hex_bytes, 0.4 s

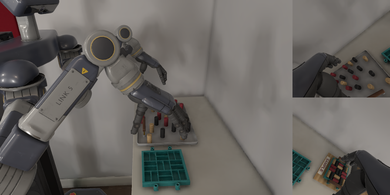R 23 296 412, 0 100 0, 100 0 2, 96, tips 15 -12 123, 21 106 124, 4 106 125, -13 107 122, -28 104 102. L 13 345 838, 0 100 0, -100 0 -2, 96, tips 15 12 123, 21 -106 124, 4 -106 125, -13 -107 122, -28 -104 102. Base. Camera 1471, -1 45 89, 100 2 0

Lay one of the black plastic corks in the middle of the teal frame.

7FC8038038008008000B98008008007D98008008006807B38006C080080D7808408047FD801800800800000800800800800800800800800800800800800800800800800800800
